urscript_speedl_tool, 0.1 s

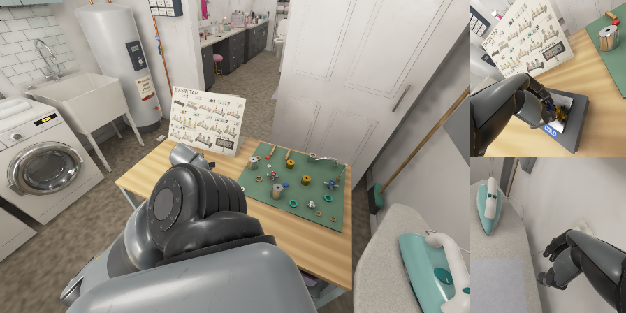R 519 442 -205, 0 100 0, 92 0 40, 34, tips 17 21 123, 26 72 125, 6 72 125, -15 72 121. L -149 589 541, -2 100 2, 1 2 -100, 13, tips 17 -31 124, 25 -61 125, 6 -61 125, -13 -42 57. Base. Head 77 43. Camera 1550, 0 68 74, 100 0 0

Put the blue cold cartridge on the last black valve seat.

speedl(in_tool([0.000, 0.000, 0.000, 0.00, 0.00, 0.00]), a=5) # right
rq_move(163) # right
set_thumb([0.000, 0.000, 0.000]) # right
set_index([0.000, 0.000, 0.000]) # right
set_middle([0.000, 0.000, 0.000]) # right
set_ring([0.000, 0.000, 0.000]) # right
speedl(in_tool([0.000, 0.000, 0.000, 0.00, 0.00, 0.00]), a=5) # left
rq_move(255) # left
set_thumb([0.000, 0.036, 0.006]) # left
set_index([0.000, -0.028, 0.008]) # left
set_middle([0.000, -0.019, 0.005]) # left
set_ring([0.000, 0.000, 0.000]) # left
set_base([0.000, 0.000, 0.00])
set_head([0.00, 0.00])
